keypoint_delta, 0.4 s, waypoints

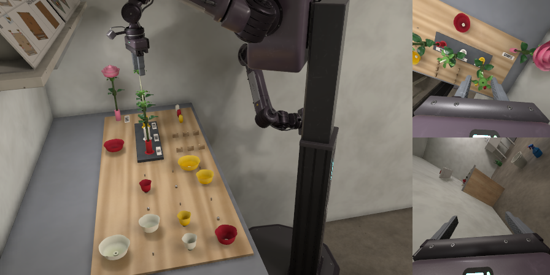R 489 719 1477, 97 18 17, -3 79 -61, 110. L -264 418 1356, 0 100 0, -49 0 87, 45. Base. Camera 1552, -2 46 89, 100 4 0

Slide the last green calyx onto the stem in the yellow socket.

R500500500500500500500500500 L500510500503500493495500506 B500500500
